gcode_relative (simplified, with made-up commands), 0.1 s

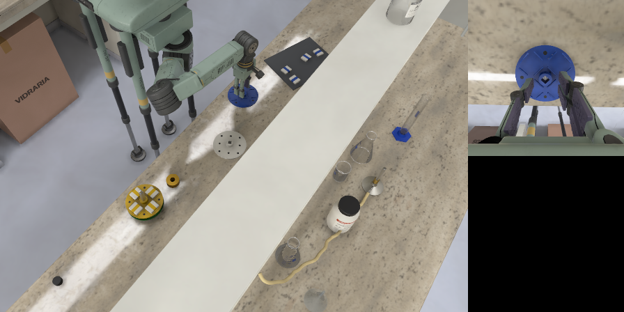R 495 100 948, 0 0 -100, 11 -99 0, 45. Base. Camera 1168 -765 2219, -33 40 -86, 75 66 2

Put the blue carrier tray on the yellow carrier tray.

G91 G1 X-0.3 Y0.4 Z-5.9 A0.0 B0.0 C0.2 S22.4
